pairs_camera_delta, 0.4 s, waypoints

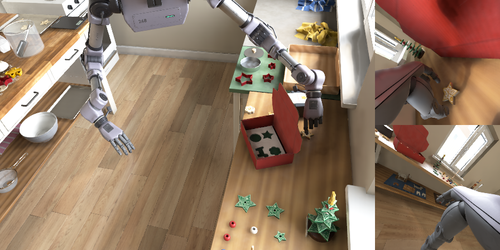R -298 98 1502, 30 78 55, 71 20 -67, 96, tips 15 -12 123, 26 105 124, 5 106 125, -16 106 122, -40 102 103. L 555 10 1457, 28 75 60, 36 -66 66, 37, tips 15 -10 125, 24 -82 125, 5 -44 74, -11 -40 66, -27 -38 59. Base. Camera 1138, -10 -70 -70

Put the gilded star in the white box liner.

R: position x=+0 y=+0 z=+0 thumb thumb_x=+0 thumb_y=+0 thumb_z=+0 | L: position x=+2 y=+24 z=+24 rotation rx=-0.1 ry=+0.0 rz=+0.0 grip=+1 thumb thumb_x=+0 thumb_y=+0 thumb_z=+0 index index_x=+0 index_y=+0 index_z=+0 middle middle_x=+0 middle_y=+0 middle_z=+0 ring ring_x=+0 ring_y=+0 ring_z=+0 little little_x=+0 little_y=+0 little_z=+1 | base forward=+0 left=+0 turn_left=+0.0
